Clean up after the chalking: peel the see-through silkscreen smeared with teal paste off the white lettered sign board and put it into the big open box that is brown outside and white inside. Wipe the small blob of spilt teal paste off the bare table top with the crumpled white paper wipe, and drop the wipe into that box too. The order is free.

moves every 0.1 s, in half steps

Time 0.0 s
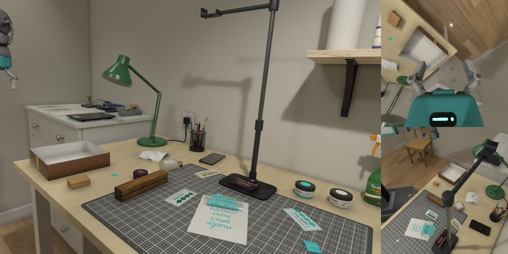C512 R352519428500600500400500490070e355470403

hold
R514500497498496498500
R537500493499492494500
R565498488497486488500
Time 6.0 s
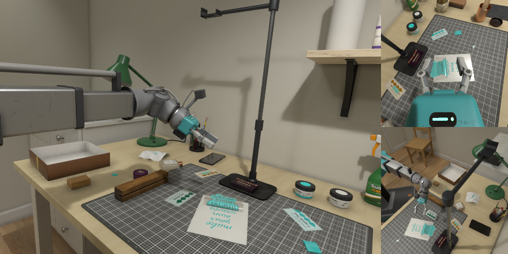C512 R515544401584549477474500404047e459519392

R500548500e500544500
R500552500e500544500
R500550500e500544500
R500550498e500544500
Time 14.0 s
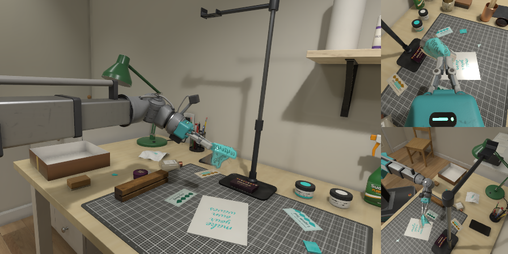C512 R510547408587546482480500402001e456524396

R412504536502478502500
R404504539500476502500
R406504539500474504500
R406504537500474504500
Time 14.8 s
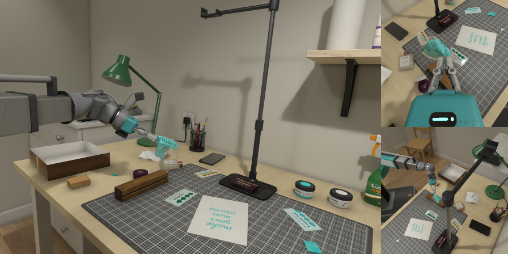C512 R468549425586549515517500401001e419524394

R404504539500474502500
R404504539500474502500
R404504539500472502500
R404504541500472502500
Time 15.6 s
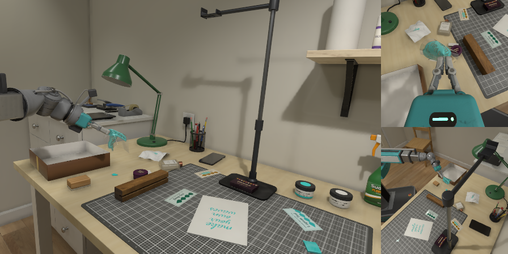C512 R425550441572552547555500416002e388524394

R404502541500470502500
R404502541500470502500
R404504541498470502500
R402504539498472502500
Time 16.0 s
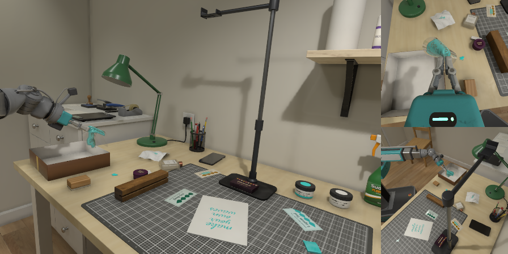C512 R403550450559553561572500430002e375524395

R402506539498472504500
R402510541495472506500
R406516539491476507500
R416528534483484512500
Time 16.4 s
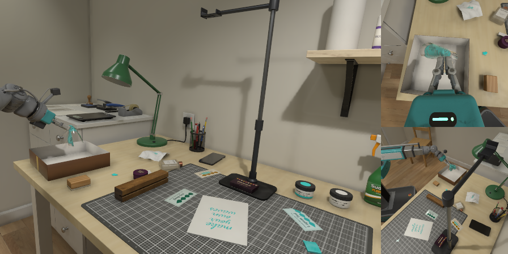C512 R382553458545558567583500444002e363524399

R431538526476490516500
R456532518479494514500
R475520510487498511500
R489510505493500505500
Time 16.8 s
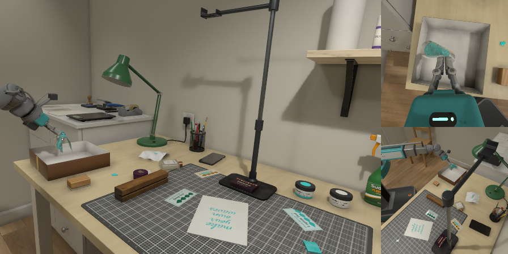C512 R374559461538570560585500447002e358524406

hold
hold
hold
hold
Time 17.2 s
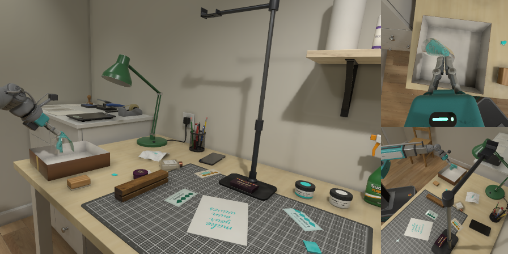C512 R373559461538571560585500447002e358524407

hold
hold
R500506500e500508500
R500522500e500522500
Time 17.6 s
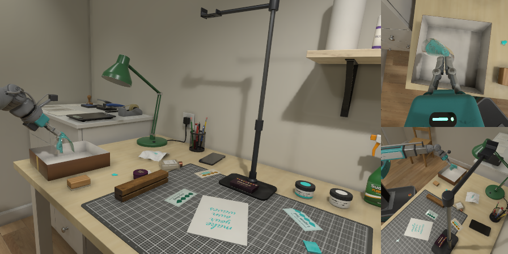C512 R374560461538571560585500447002e358525407

R500540500e502536500
R500550500e502544502
R500554500e502544502
R500552500e502544502
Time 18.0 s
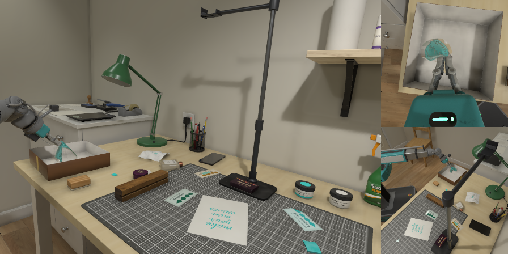C512 R374570461537572559585500447002e358534407

R500544500e500544498
R500528498e498532496
hold
hold
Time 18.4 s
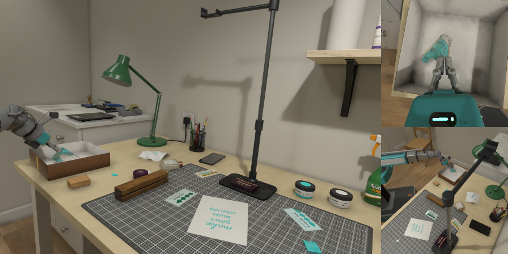C512 R374575461538571560585500447002e358541407

hold
hold
hold
R500500500500500500523
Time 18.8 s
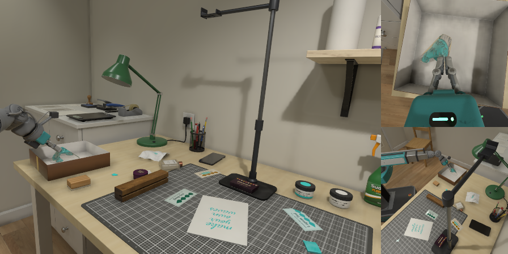C512 R374575461538571560585500447002e358541407

hold
hold
hold
hold
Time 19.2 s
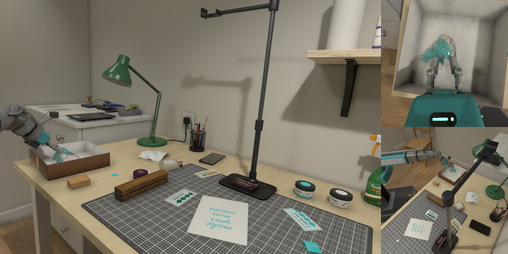C512 R374575461538571560585500447024e358541407

hold
R500496500502500498505
R500490500507500495500
R500480500513500491515
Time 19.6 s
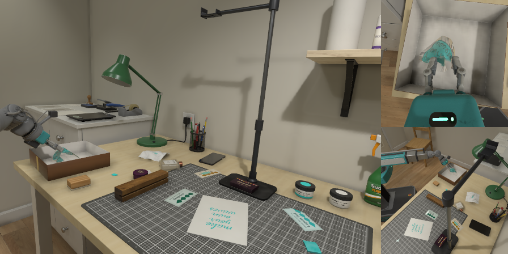C512 R374574461539568562585500447031e357541406

R500470502519500488500
R500464502523500486519
R500460502525500486500
R502462500523500486512
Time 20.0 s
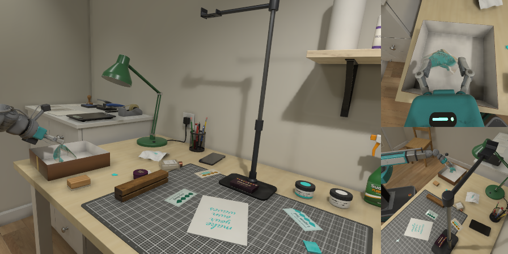C512 R374566462545552573585500447053e355541402

R502468500519500488500
R502478500513500491500
R500488500
hold
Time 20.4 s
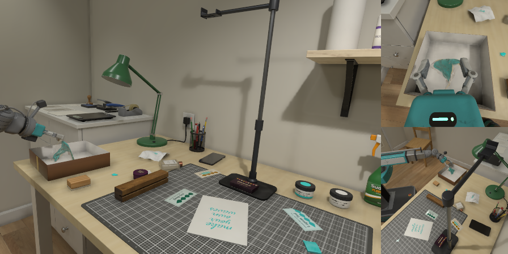C512 R374562462548544576585500447058e354541400

hold
R500500500
hold
hold
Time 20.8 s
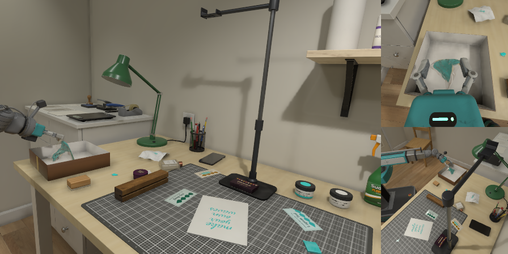C512 R374562462548544576585500447058e354541400

hold
hold
hold
hold
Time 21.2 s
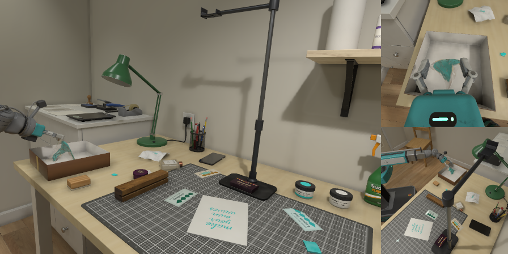C512 R374562462548544576585500447058e354541400

hold
hold
R507494511502500498500
R516488524506500497500
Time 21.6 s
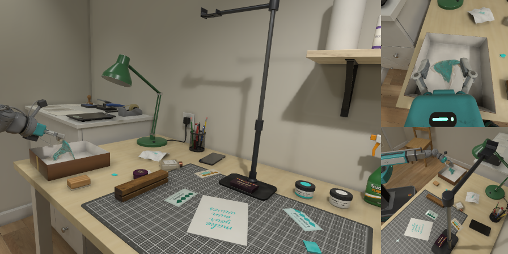C512 R375561463548542577585500447058e354541400

R525484538509500495500
R530480545511500493500
R523482538509500495500
R514488523506500497500
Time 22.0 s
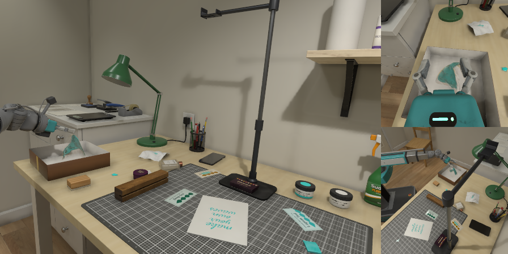C512 R380558472550535579585500447058e358541407

hold
hold
R500498500
hold
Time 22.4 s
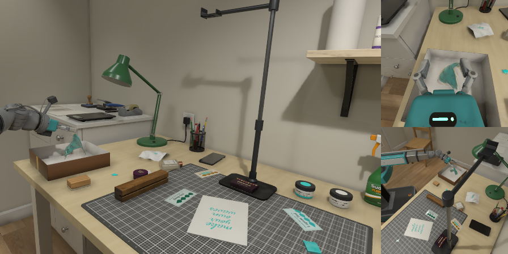C512 R380558472550534580585500447058e358541408

hold
hold
hold
hold
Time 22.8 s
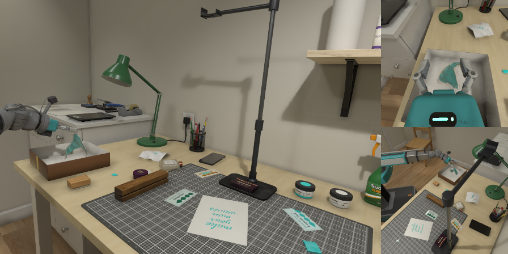C512 R381558472550534580585500447058e358541409

hold
hold
hold
hold
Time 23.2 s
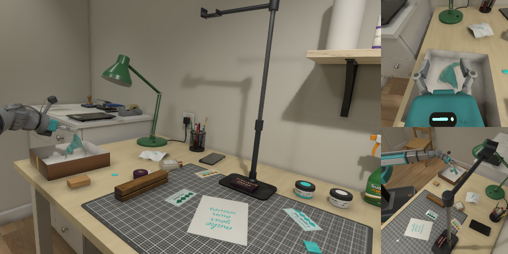C512 R380558472550534580585500447058e358541409

hold
hold
hold
R492538483479500512500
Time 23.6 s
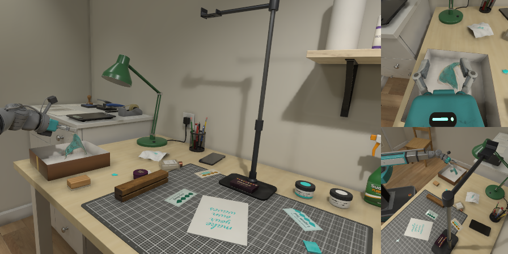C512 R380559472550536579585500447058e358541409

R484564472464500523500
R495516491491500505500
R512448519528500483500
R514434525536500477500
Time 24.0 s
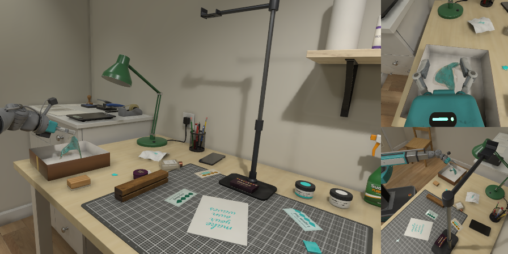C512 R380558472550535579585500447058e358541408

R500492504504500498500
R486554479470500519500
R486558477468500521500
R500498500500500500500
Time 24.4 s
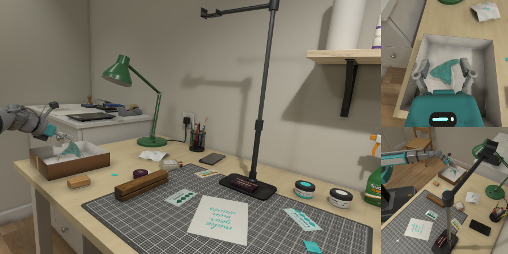C512 R379564469547548574584500446058e358541408

R516440524532500479500
R514438523534498479500
R501490506506498497500
R495526493485500509500
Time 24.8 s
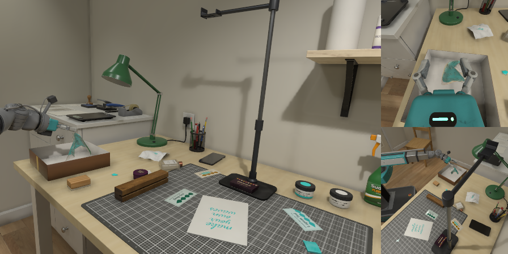C512 R380558472549535579585500447058e359541408

R495522493
hold
R500500498500500502500
hold
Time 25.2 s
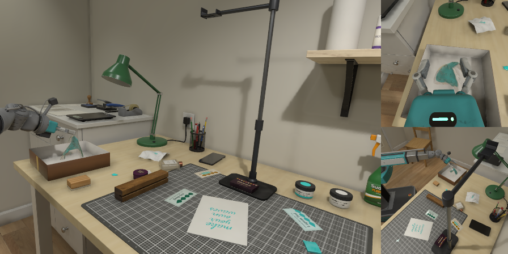C512 R380560471549539578585500447058e358541408

R500500500500500500500
hold
hold
hold
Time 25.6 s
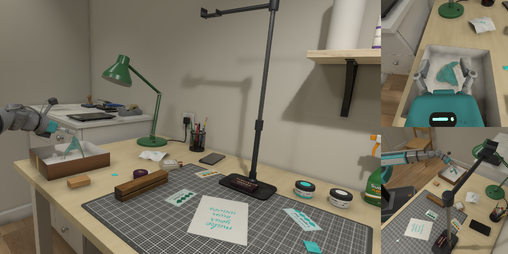C512 R380560471549539578585500447058e358541408

R502506500
R502520500e500520500
R500536500e500534500
R498546500e500542500
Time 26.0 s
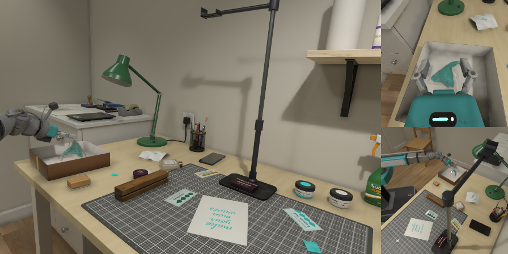C512 R380565472549539578585500447058e359545408

R500546500e500544500
R500538500e500540500
R500522500e500524500
hold
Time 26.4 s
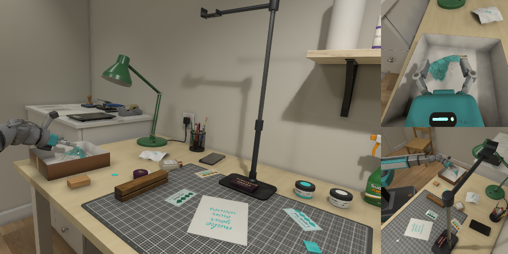C512 R380572472549539578585500447058e358553408

hold
hold
hold
R502502500498500500492
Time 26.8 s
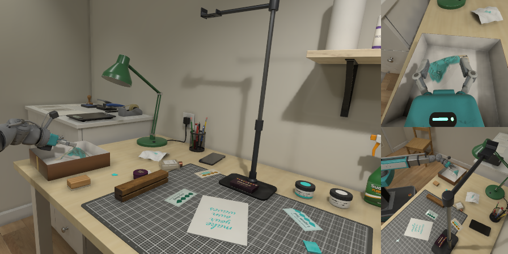C512 R380572472549539578585500447058e358553408

R506510499492502499500
R511520495484502501476
R519534494474502502500
R525542490468504503470
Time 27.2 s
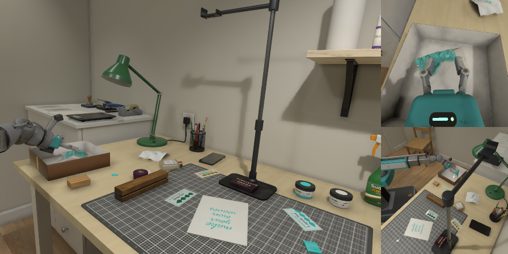C512 R383578471550550570584492446036e360553410

R525544490463504505500
R525542490465502505482
R519532494473502506500
R511520495484500504497
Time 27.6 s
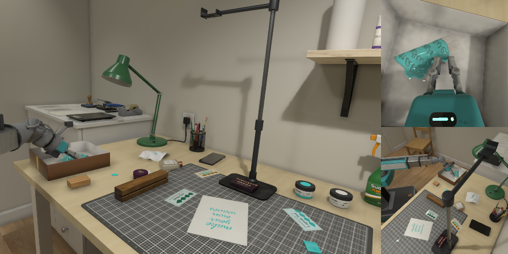C512 R388585469549566557583483447013e365553416

R504508498492500501493
R502502500498500500505
R500500500500500500506
hold
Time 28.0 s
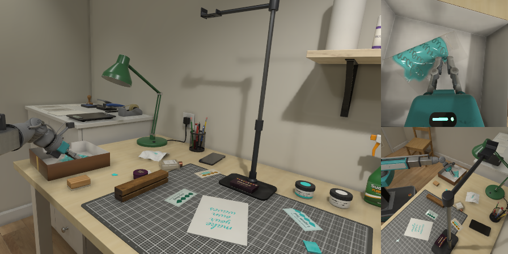C512 R388586469548568556584483448012e366553417

hold
hold
hold
hold
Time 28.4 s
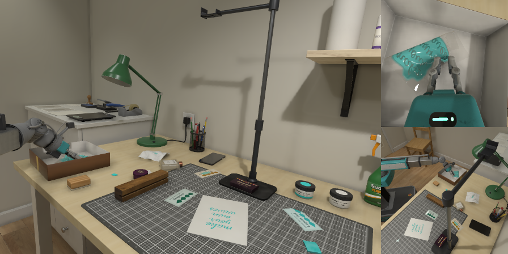C512 R388586469548568556584483448013e366553416

hold
R500502500498500502500
R500504500
R500504500498502502500
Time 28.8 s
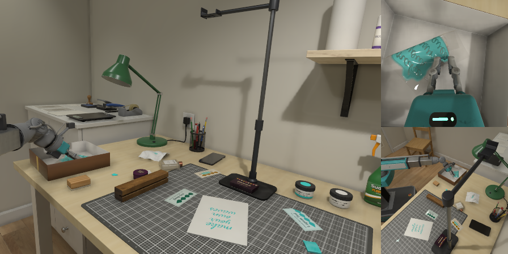C512 R388587469548569555584483448013e366553417

R500504500498502502500
hold
R500502500498500500500
R500504500498500502500
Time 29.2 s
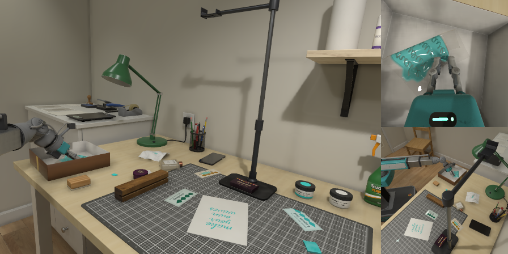C512 R388587469548570553584483448013e366553418

R500504500498500502500
R500500500500500500500
hold
hold
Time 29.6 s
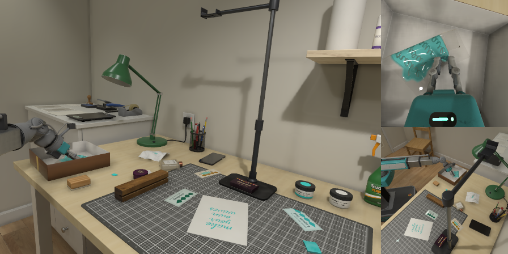C512 R388587469547570553584483448013e366553418

hold
hold
hold
R504502498498500500500
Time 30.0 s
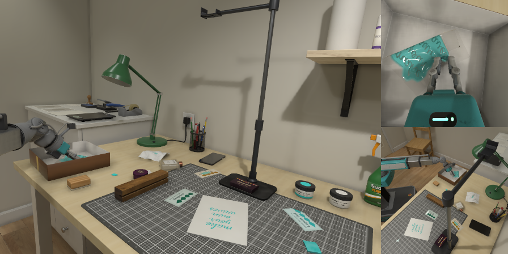C512 R388587469547570553584483448013e366553418

R506500497498502500508
R509500495
R511500495500500498516
R510500497
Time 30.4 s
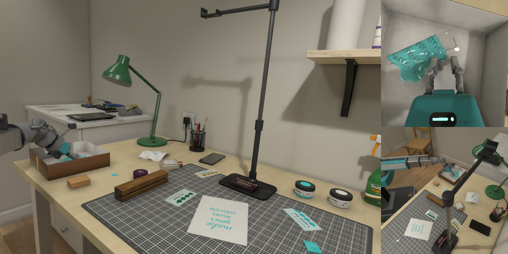C512 R390587468548570553583482448027e367553417

R508502497498500500514
R508502497
R510502497498500500513
R508502499
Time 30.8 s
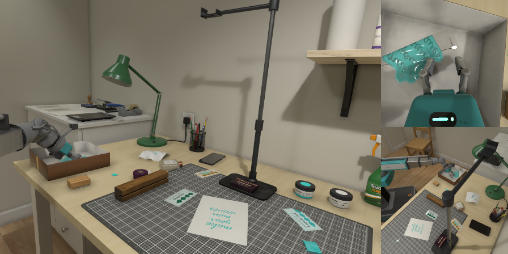C512 R392587467548570553583482448044e368553416

R508502499498500500509
hold
R502500500500500500500
R500492500505500494500
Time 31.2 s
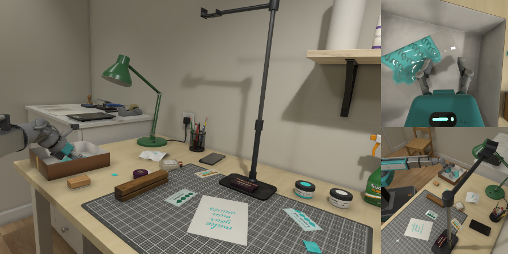C512 R393587467548570553583482447050e369553416

R500482502509500491500
R500472502517500488500
R498464502525500488500
R494460503529498491503
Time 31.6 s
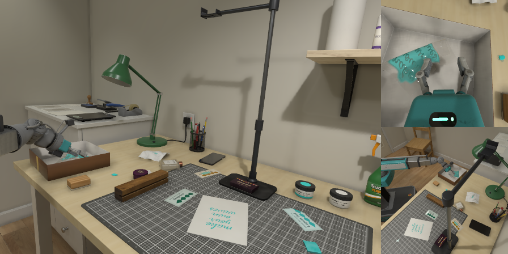C512 R392581467553557563582484445050e367553412

R493460505531496495504
R493462507532496499500
R491462505530494501500
R493470505526494502500
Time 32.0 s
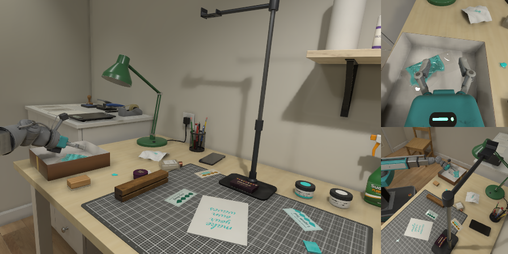C512 R390573469551541576584496446054e366553407

R496478504518496502500
R498488502510498501500
hold
hold
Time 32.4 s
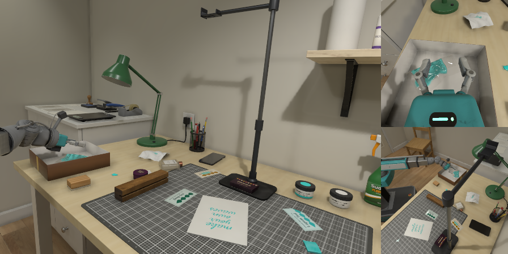C512 R390571469550537579585500447054e367553406

hold
hold
R521496510502500498500
R544494522
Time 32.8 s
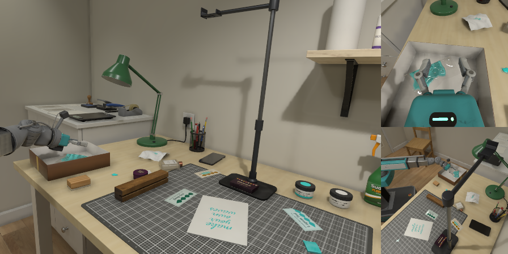C512 R393570471550536579585500447054e368553406

R567494536502500498500
R584492546504500498500
R594494549502502498500
R594496549
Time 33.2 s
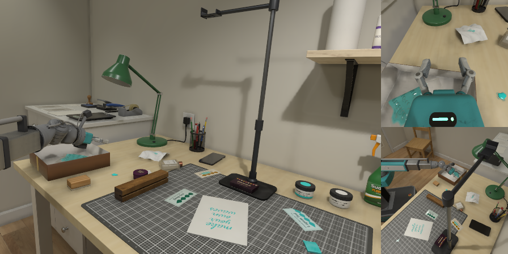C512 R412569481551534579584500446054e382553415

R594498549500502500500
R594500549
R594506549496502502500
R594512547494504503500
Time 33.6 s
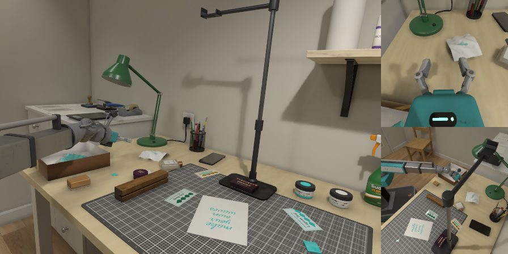C512 R432570492552536578583499445054e400553427

R590520547489502507500
R588528546485502511500
R590534545481502512500
R584534542481502512500
